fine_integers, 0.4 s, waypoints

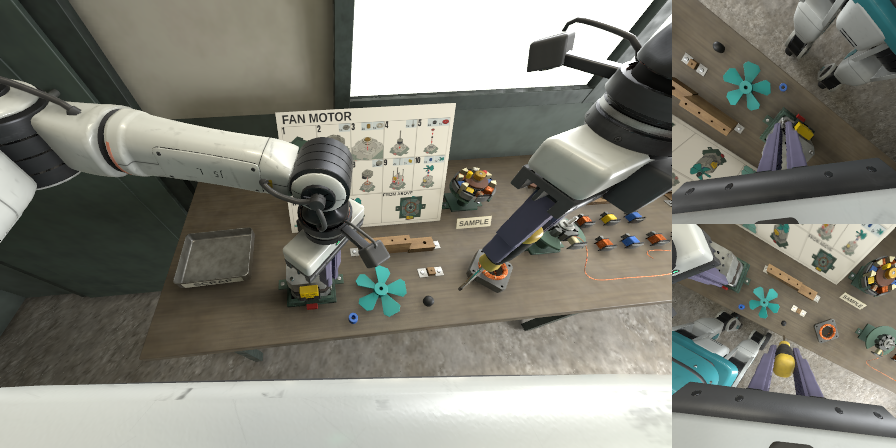R 302 -228 1082, 0 0 -100, 41 -91 0, 29. L 336 9 918, 0 0 -100, -78 63 0, 8. Base. Head -1 54. Camera 143 -1 1353, 59 -1 -81, -2 -100 0
30232,-22796,108242,-30715,-6599,51,2873,33637,920,91797,13551,-28331,6,766,0,0,0,-171,9416

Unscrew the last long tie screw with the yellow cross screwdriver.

30226,-22793,108270,-30715,-6600,52,24,33636,912,93445,13549,-28331,3,0,0,0,-3,-169,9406
